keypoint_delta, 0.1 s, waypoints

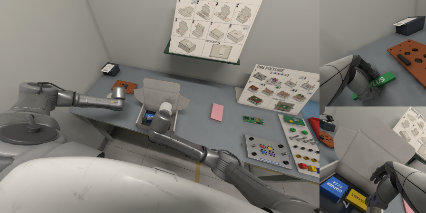R 27 610 373, 5 98 20, 23 -21 95, 49, tips 13 19 134, 25 84 135, 6 83 135, -12 84 132. L -341 720 548, 5 97 22, 97 1 -24, 25, tips 15 -27 134, 25 -66 135, 7 -71 135, -11 -66 131. Base. Head 16 55. Camera 1541, 0 82 57, 100 0 0

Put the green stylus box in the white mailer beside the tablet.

R501500500499500499498501500t500499500i500500500r500500500 L499450500497499499506500498t500499500i500501500m500506500r500500500 B500500500 E497500
